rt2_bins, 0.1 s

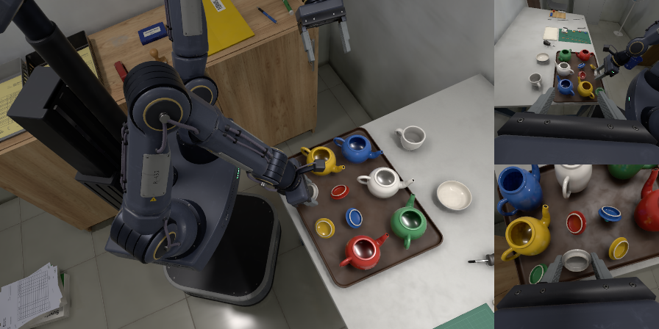R 393 21 59, 37 16 -91, 36 -93 -2, 53. L 407 312 283, 32 -74 -59, -89 -45 7, 83. Camera 443 -362 941, -24 44 -87, 97 20 -16

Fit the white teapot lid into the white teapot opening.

0 131 129 138 133 117 137 157 129 120 126 124 135 129 155
